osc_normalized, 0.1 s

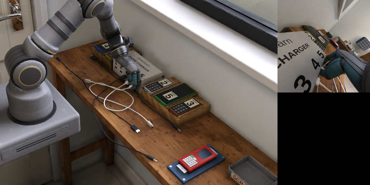R 450 1 835, 2 -15 -99, -2 -99 14, 9, tips 12 28 104, 17 50 105, 0 50 104. Base. Camera -267 -941 1689, 50 63 -60, 81 -59 5

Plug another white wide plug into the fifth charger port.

[0.005, 0.007, 0.000, 0.000, -0.001, -0.033, 1.00, 0.000, 0.000, 0.000, 0.000, 0.000, 0.000, 0.000, 0.000, 0.000, 0.000, 0.000, 0.000]
